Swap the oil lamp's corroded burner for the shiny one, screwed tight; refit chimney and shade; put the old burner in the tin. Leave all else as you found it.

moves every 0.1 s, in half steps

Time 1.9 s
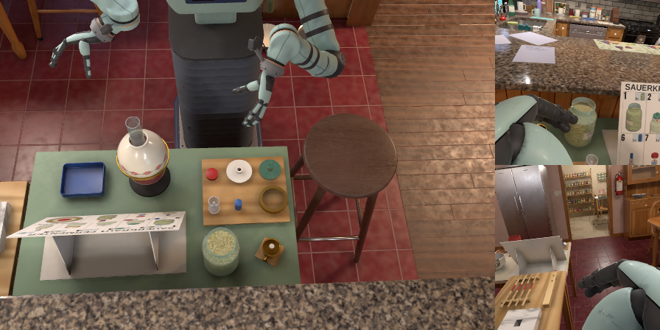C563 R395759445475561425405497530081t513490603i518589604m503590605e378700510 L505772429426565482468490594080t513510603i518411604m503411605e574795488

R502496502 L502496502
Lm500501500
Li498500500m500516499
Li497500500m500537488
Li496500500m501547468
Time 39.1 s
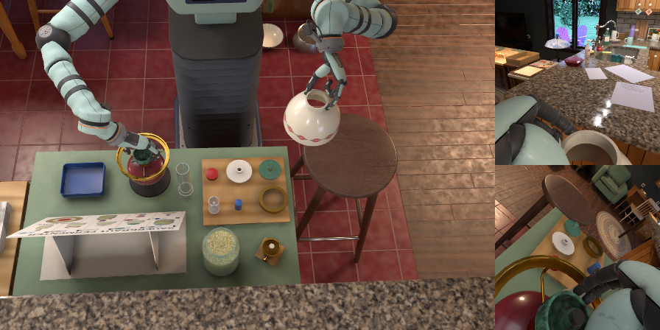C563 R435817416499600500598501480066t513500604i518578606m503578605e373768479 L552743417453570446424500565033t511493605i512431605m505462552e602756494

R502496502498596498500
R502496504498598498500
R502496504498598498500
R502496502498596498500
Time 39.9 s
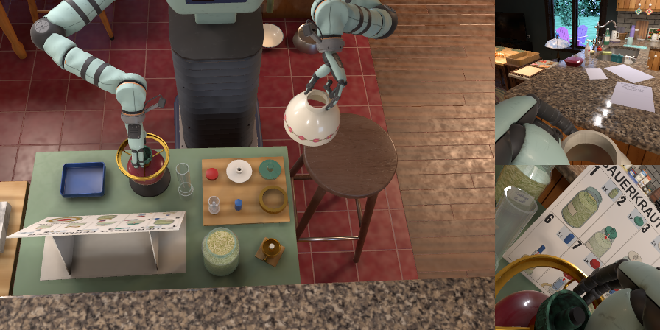C563 R435817416501600501489501401061t513503604i518576605m503576605e374766479 L552743417453570446424500565033t511493605i512431605m505462552e602756494

R502494502500598502500t500506500i500496500m500495500
R500496502500590502500t500506500i500496500m500495500
R500498502498556504500t500505500i500496500m500495500
R500500502t500500501i500496500m500495500
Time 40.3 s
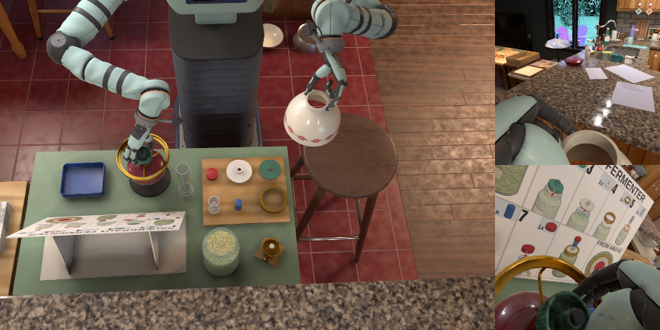C563 R436817416501600500434500425051t512507604i518572605m503571605e385767470 L552743417453570446424500565033t511493605i512431605m505462552e602756494

R500502502t501506500m500498500
Rt502520498i500489499m501494499
R500500504502500500500t503534492i499481497m501490498
Rt503537490i499478496m501488497
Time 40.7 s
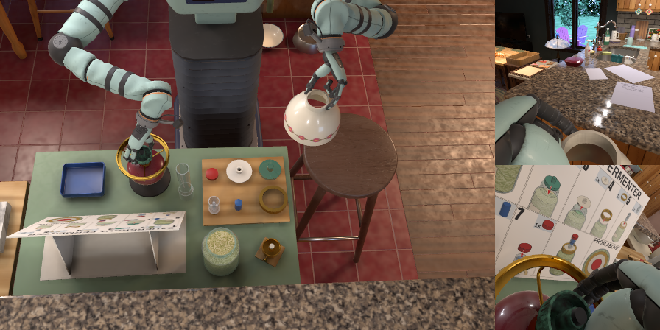C563 R436818416500600500433500426048t513509605i518570605m503570605e385767469 L552743417453570446424500565033t511493605i512431605m505462552e602756494

Ri499476496m500486497
R498498502500494500500m500485497
R498500502500458500500t503536489i499476495
R498500504500422498500m501486497e447506542
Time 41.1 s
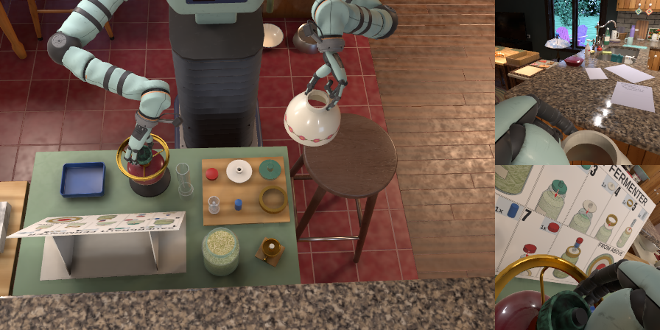C563 R436818416500600500443500418047t513510605i518570605m503569605e383768471 L552743417453570446424500565033t511493605i512431605m505462552e602756494

R498500504500404498500
R498500504500400500500
R498500504500400500500
R498500502500400498500
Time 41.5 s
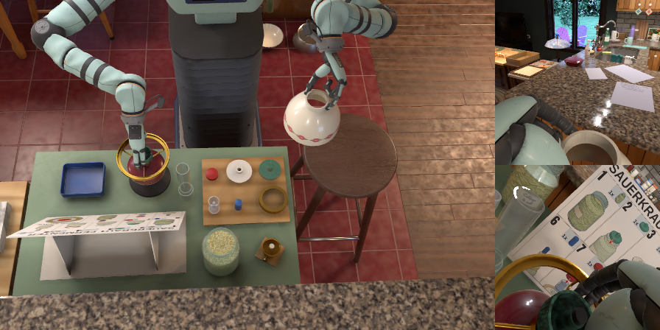C563 R436817416499600501514501401047t514511605i518570605m503570605e371766481 L552743417453570446424500565033t511493605i512431605m505462552e602756494

R498500504500400498500
R498500504500402498500
R498500502500402498500t501535489
R498500502500402498500
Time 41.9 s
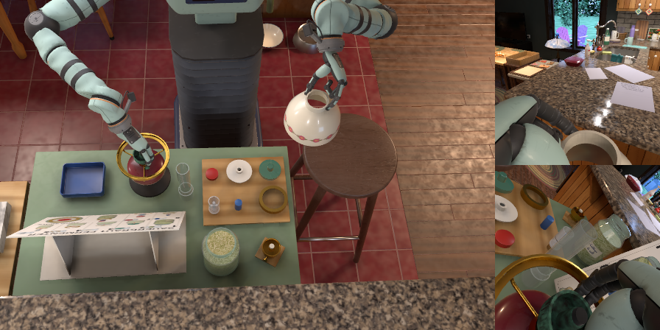C563 R435817416499600501578501437047t514511605i518570605m503570605e368763484 L552743417453570446424500565033t511493605i512431605m505462552e602756494

R500498502500402498500
R500498502500400500500
R500498502500400500500
R500498502500400500500 Lt504471494
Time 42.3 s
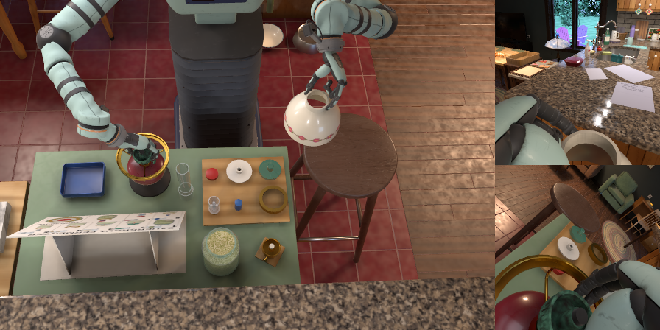C563 R435817416500600500600500507047t513510604i518570605m503570605e377768475 L552743417453570446424500565033t511493605i512431605m505462552e602756494

R500498502500400500500
R500498504500400500500
R500498504500400500500
R500498504500408502500
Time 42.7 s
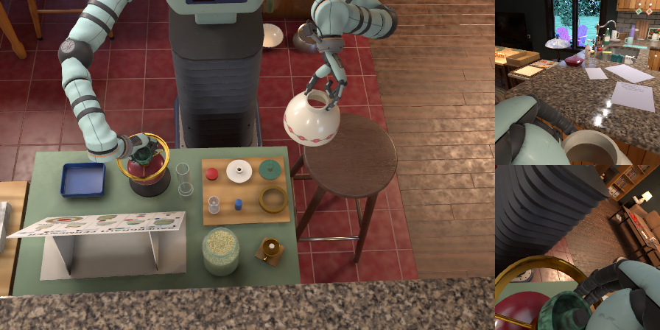C563 R435817416501600500568499574047t512510604i518570605m503570605e395767464 L552743417453570446424500565033t512493605i512431605m505462552e602756494

R502498504500444502500
R502498504500480502500
R500498504
hold
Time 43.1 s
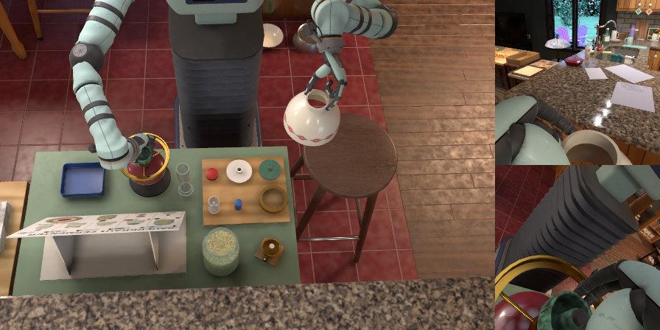C563 R435817416500600500548500588047t512510604i518569605m503569605e401766461 L552743417453570446424500565033t512493605i512431605m505462552e602756494

Rt501528494i500483498m501490498
R500498504500502500500t500510499i500494500m500496500
R500498504500504500500t500499500i500501500m500501500
R500496504500504500500t500499500i499501500m500501500
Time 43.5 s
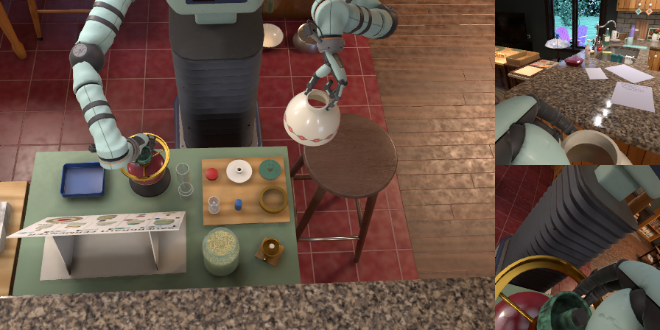C563 R435817416500600501549500587050t512508604i518570605m503570605e401766461 L552743417453570446424500565033t512493605i512431605m505462552e602756494

R500494504t500499500i499502500m500502500
R502492502t501499500i500502500m500502500
R502492502498506500500t501495500i500506500m500505500
R502494502498542500500t501490500i500509500m500509500
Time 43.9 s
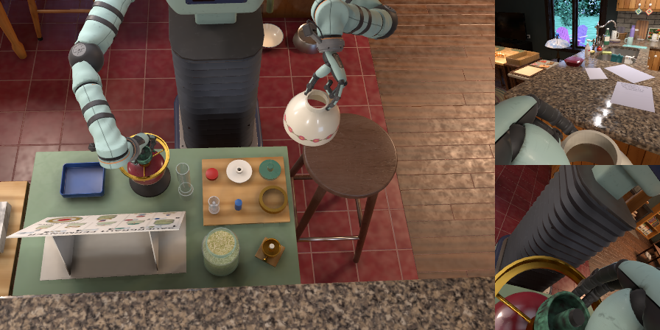C563 R436817416500600500551500586055t512505604i518573605m503573605e400766461 L552743417453570446424500565033t512493605i512431605m505462552e602756494

R500496504500578500500t500493500i500507500m500507500
R496496503500594498500t500497500i500502500m500502500e425508541 Lt502471495
R496496503498598498500t500501500i500499500
R498498504498598498500
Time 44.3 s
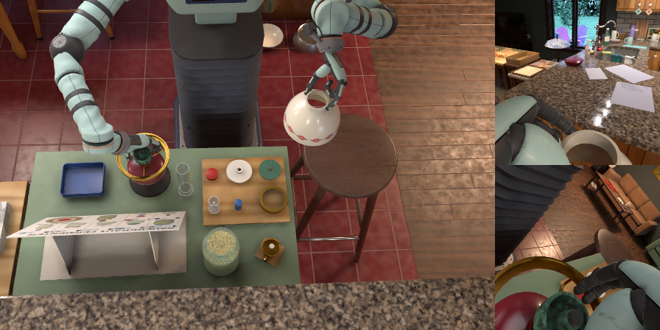C563 R436816416499600500593501536067t513499604i518579605m503579605e384767470 L552743417453570446424500566033t512493605i512431605m505462552e602756494

R498498502500598498500i500499500
R500496502500598498500t500501500
R500496502498598498500
R500498504498596498500
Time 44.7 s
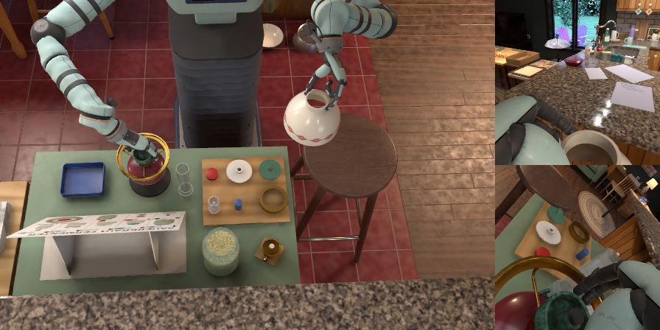C563 R435817416499600501593501463066t513500604i518578605m503578605e371765481 L552743417453570446424500565033t512493605i512431605m505462552e602756494

R502496504498596498500
R502496504498598500500
R502496504498598500500
R502496502498596500500
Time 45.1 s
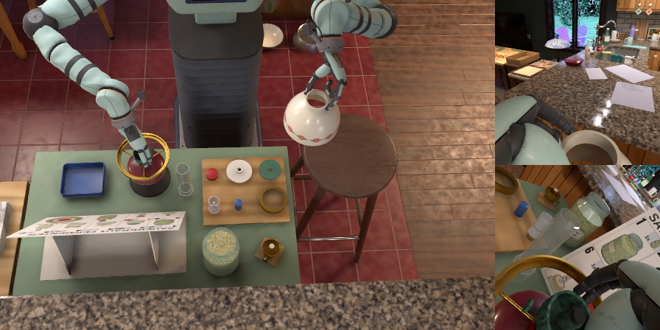C563 R435817416500600501543501410066t513500604i518578605m503578605e368761483 L552743417453570446424500565033t512493605i512431605m505462552e602756494

R500496500498598500500t500503500i500497500m500497500
R500496500498598500500t500505500i500495500m500495500
R500496502498598502500t500505500i500495500
R502496502500598502500t500505500i500495500m500495500e565504443
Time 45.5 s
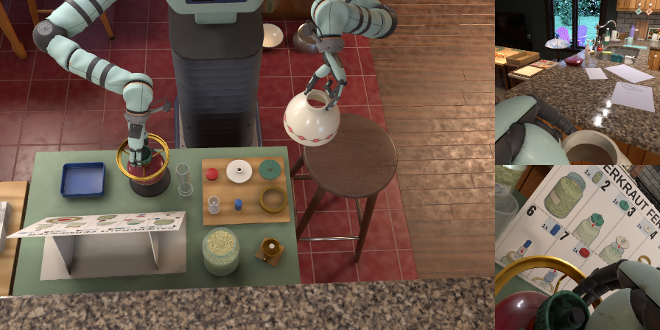C563 R435817416501600501470501404058t513504604i518574605m503574605e376764476 L552743417453570446424500565033t512493605i512431605m505462552e602756494

R502496500500590502500t500505500i500495500m500495500
R500498502500556504500t500505500i500495500m500495500
R500500504500520504500t500505500i499500500m500495500
R498502504t501507500i499496500m500498499
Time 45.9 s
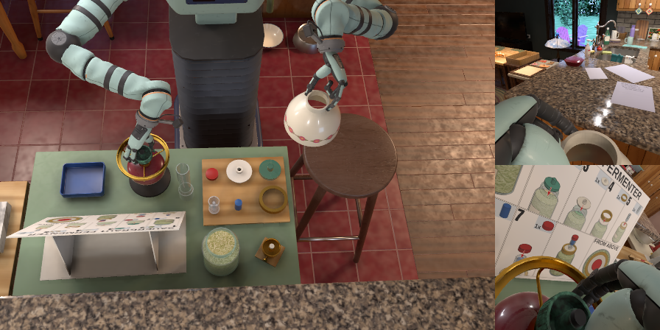C563 R436817416500600500433500426051t512508604i518571605m503570606e385763469 L552743417453570446424500565033t512493605i512431605m505462552e602756494

Rt502520498i499487499m500493499
Rt503532493i500478497m500489498
R500500502t503535491i500476496m500488498
Rt503536490i499475495m500486497
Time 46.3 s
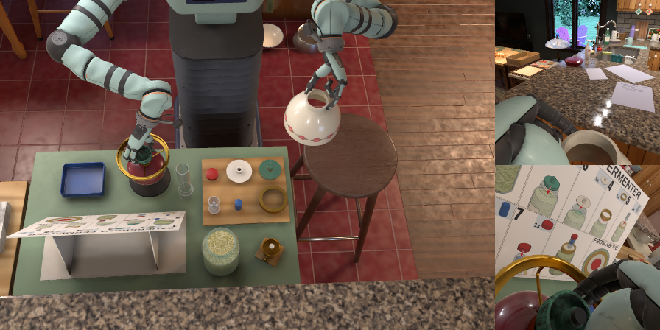C563 R436817416500600500433500426047t513510604i518570605m503569605e385764468 L552743417453570446424500565033t512493605i512431605m505462552e602756494

R500500502500494500500
R500500502500458500500
R498500502500420500500
R498500504500402500500
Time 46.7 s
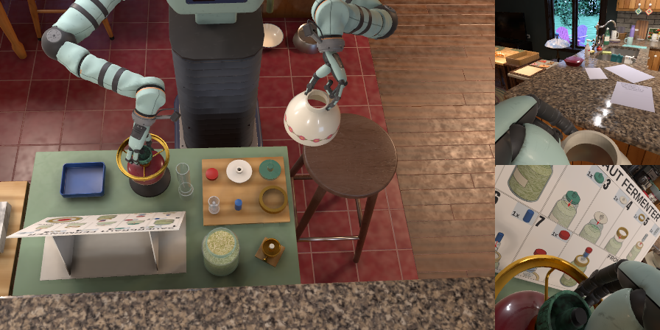C563 R436817416500600501458501409047t513510605i517570605m502569605e379765473 L552743417453570446424500566033t512493605i512431605m505462552e602756494

R498500504500398500500
R500500502500398498500
R500498504500398498500
R500498504500400498500
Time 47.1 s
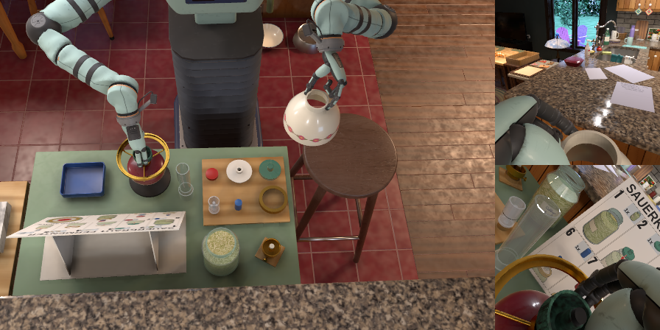C563 R436817416499600501533501406047t513510605i517570605m502569605e369762482 L552743417453570446424500565033t512493605i512431605m505462552e602756494

R500498504498400498500
R500498504498400498500
R498498502500400500500
R500498502500400498500
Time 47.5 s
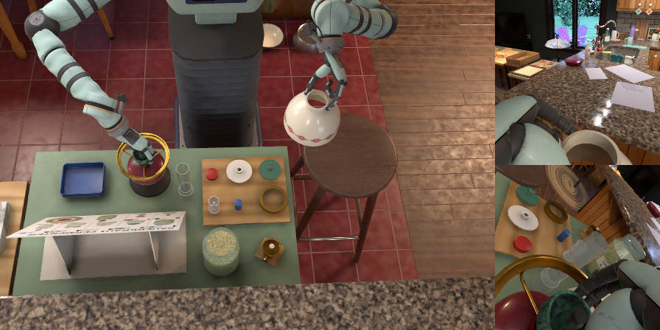C563 R435817416499600501589501455047t513510605i517570605m502569605e370762482 L552743417453570446424500565033t512493605i512431605m505462552e602756494

R500496504500398498500t501535490m502487497
R500496504500398498500
R500496504500400500500
R500496504500402500500
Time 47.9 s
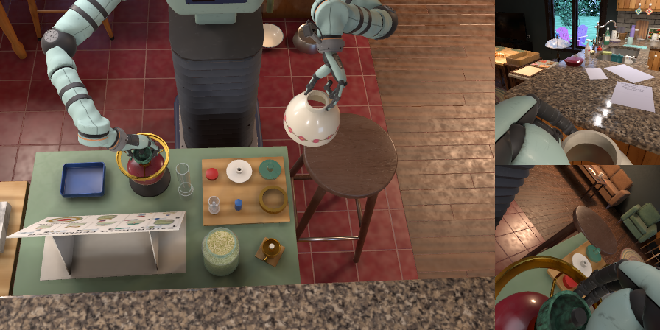C563 R435817416500600500595500530047t512510605i518570605m503569605e382767472 L552743417453570446424500565033t512493605i512431605m505462552e602756494

R500496504500408500500
R502496504500442500500
R502496504500480502500
R500496504
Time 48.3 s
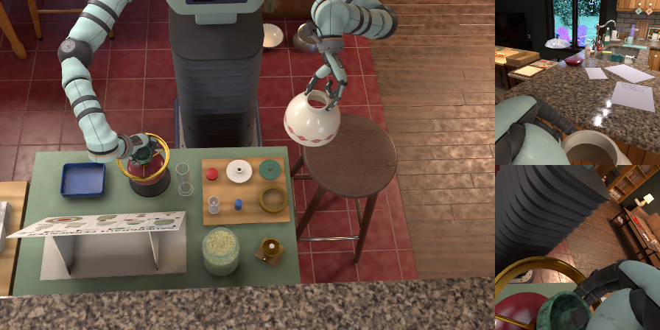C563 R435817416501600500573499568047t511510605i518569606m503569605e393767465 L552743417453570446424500565033t512493605i512431605m505462552e602756494

hold
R500494504t505536490
R500490504
R500484504
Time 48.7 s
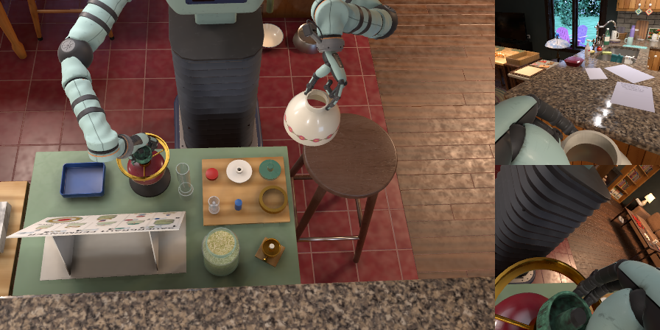C563 R435816416500600500573500568047t511510605i518570605m503569605e393766465 L552743417453570446424500565033t512493605i512431605m505462552e602756494

hold
hold
R500496502
hold
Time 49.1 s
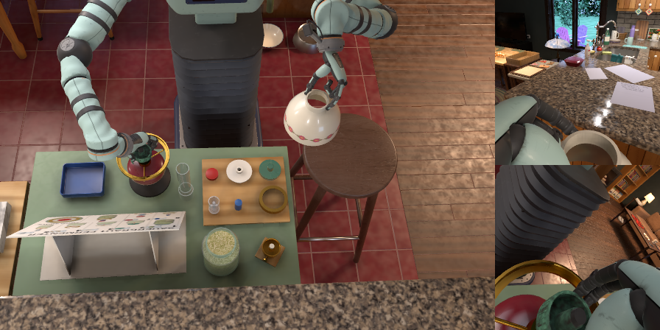C563 R435815416500600500573500568047t512510605i518570605m503569605e393766465 L552743417453570446424500565033t512493605i512431605m505462552e602756494

R500494504
R500484504500502500500
R500472504500506500500
R500460504500518500500
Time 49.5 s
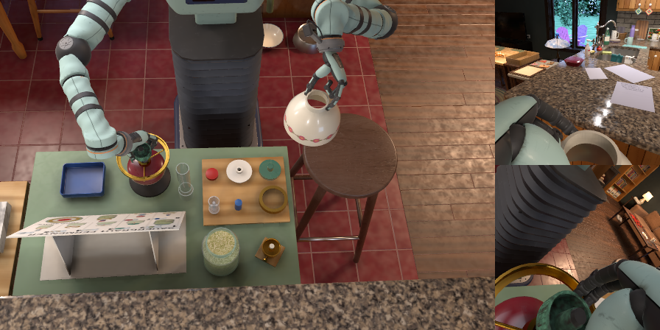C563 R435812416500600501575500566047t512510605i518570605m503569605e391764465 L552743417453570446424500565033t512493605i512431605m505462552e602756494

R500448504500528500500t505536489m500487497
R500442502500534500500e472468513
R494444501500536500500
R466456500500536498500 Lt501471494
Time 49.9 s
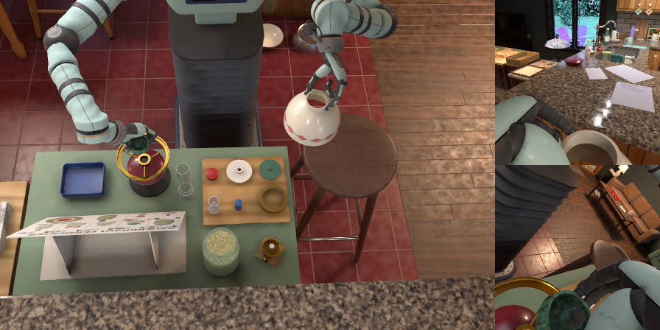C563 R435801416499600500589500546047t513510605i518570605m503569605e384758468 L552743417453570446424500565033t512493605i512431605m505462552e602756494

R436472498500536498500
R412486495500536500500
R398494494500534500500
R394500493500534500500
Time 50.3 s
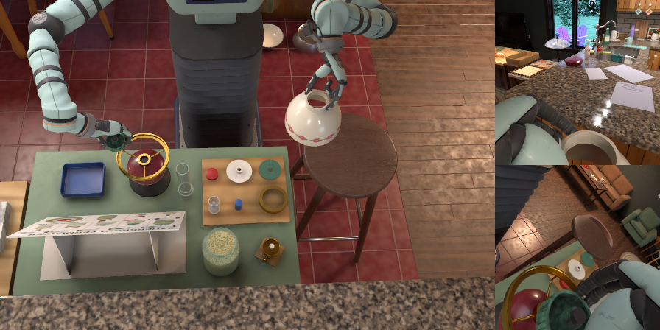C563 R417797414500600500598500520047t514510605i518570605m503569605e374755476 L552743417453570446424500566033t510493604i512431605m505462552e602756494

R396506494500534500500 Lt505471495
R408522493500536500500
R422542495500538502500
R438564497500536502500e485520522
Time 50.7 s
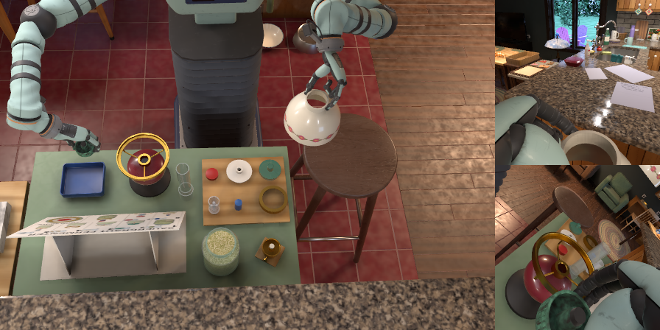C563 R396803412501600501600499492047t514510605i518570605m503569605e367757483 L552743417453570446424500565033t511493605i512431605m505462552e602756494

R452582500498534502500e488528519
R464592500498536502500t502536489e492538517
R472594501500534500500e499542512
R478582501500528500500
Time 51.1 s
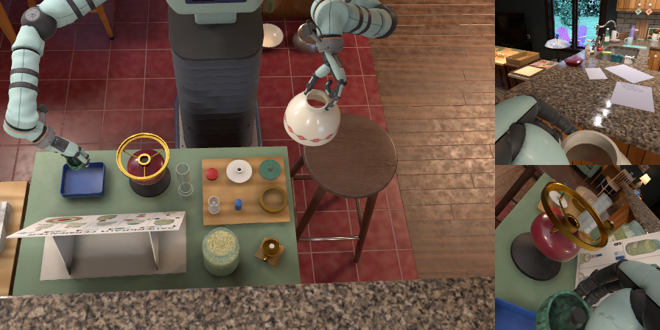C563 R387823412501600501594500466047t513510605i518570605m503569605e365764487 L552743417453570446424500565033t511493605i512431605m505462552e602756494

R484564500498522502500
R494534501498512502500
R500508504
hold
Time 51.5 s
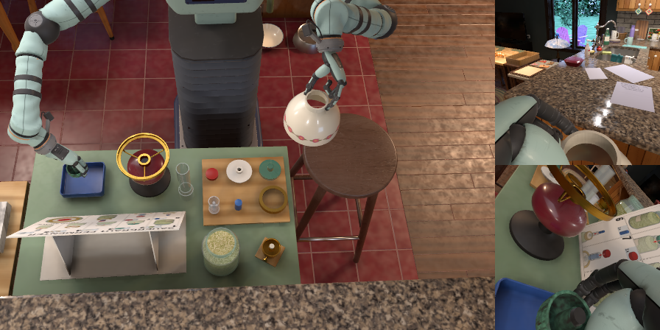C563 R384833411500600500590500456047t513510605i518570605m503569605e366768489 L551743417453570446424500565033t511493605i512431605m505462552e602756494

hold
hold
hold
R504496502t501536490
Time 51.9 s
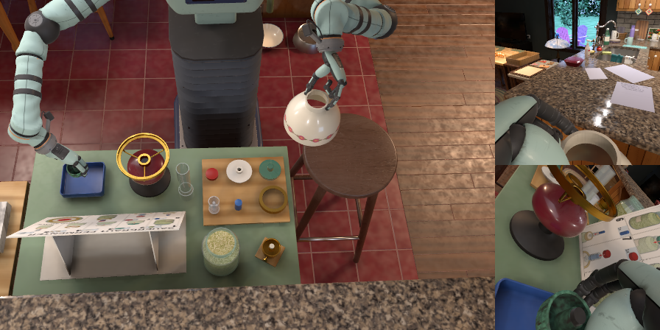C563 R384833411500600500590500456047t513510605i518570605m503569605e365768489 L552743417453570446424500565033t511493605i512431605m505462552e602756494

hold
hold
hold
R502526502
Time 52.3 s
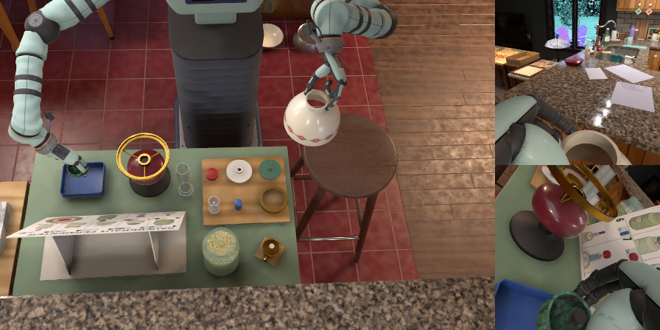C563 R385833411500600500590500456047t512510605i518570605m503569605e365768489 L552743417453570446424500565033t511493605i512431605m505462552e602756494

R500556500
R500560500
R502548502
R502532502
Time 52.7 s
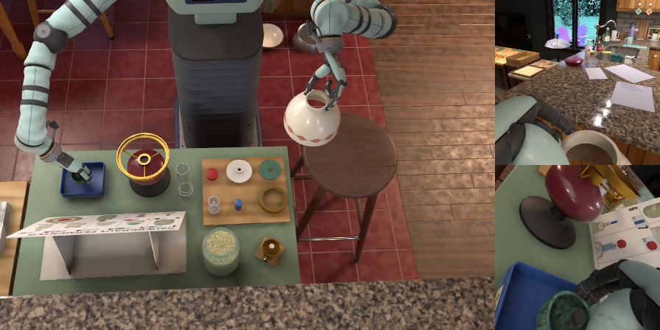C563 R385845411501600501590500457047t511510605i518570605m503569605e370776486 L552743417453570446424500565033t511493605i512431605m505462552e602756494

R502518504
R502506504
hold
R502496502
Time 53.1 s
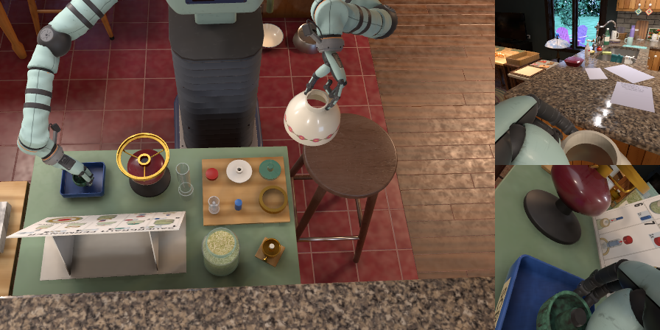C563 R385848411500600500590500456047t511510605i518570605m503569605e371778486 L552743417453570446424500565033t511493605i512431605m505462552e602756494

hold
Rt503528494i500481497m501490499
Rt501510499i500494499m500497499
Rt500499500i500501500m500501500
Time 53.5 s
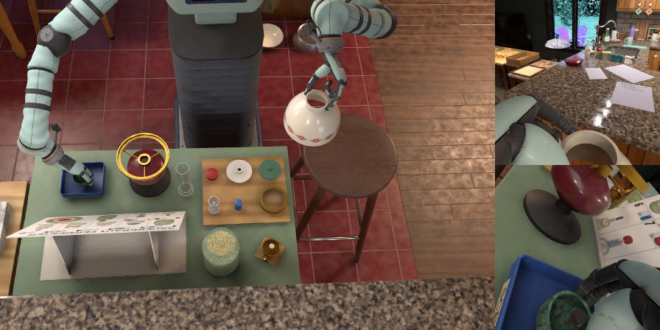C563 R385848411500600500590500456048t511509605i518570605m503569606e371778486 L552743417453570446424500565033t511493605i512431605m505462552e602756494

Rt500499500i499501500
Rt500499500i500502500m500502500
Rt500499500i500502500m500502500
Rt500495499i500506500m500506500 Lt505471494
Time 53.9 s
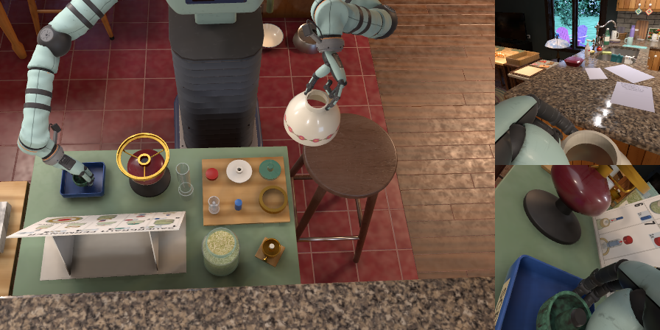C563 R385848411500600500590500456053t511507605i518572605m503572605e371778486 L552743417453570446424500565033t511493605i512431605m505462552e602756494

Rt501489499i500510500m500510500
Rt501492500i500507500m501507500
Rt501497501i500502500m501502500
Ri500498500
